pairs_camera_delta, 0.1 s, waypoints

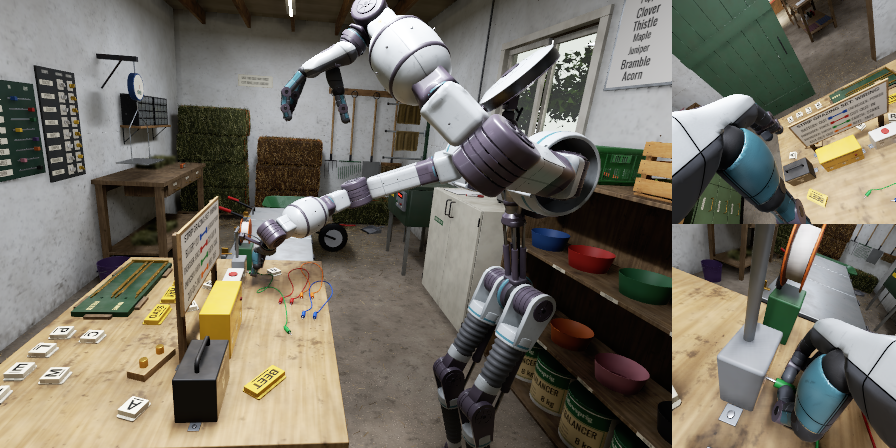R -331 203 1504, -31 92 24, -9 -28 96, 0, tips 25 44 132, 27 69 135, 9 56 79. L -46 -266 912, -6 96 27, 97 0 23, 119, tips 21 14 152, 30 -130 154, 6 -130 154. Base. Camera 643, 6 -96 -26

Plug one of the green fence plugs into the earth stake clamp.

R: position x=-10 y=-1 z=-1 rotation rx=-0.2 ry=+3.7 rz=+1.0 grip=+1 thumb thumb_x=+2 thumb_y=+11 thumb_z=-5 index index_x=+2 index_y=-11 index_z=-6 middle middle_x=+0 middle_y=+0 middle_z=-1 | L: position x=+0 y=+0 z=+0 rotation rx=-0.2 ry=+0.0 rz=-0.1
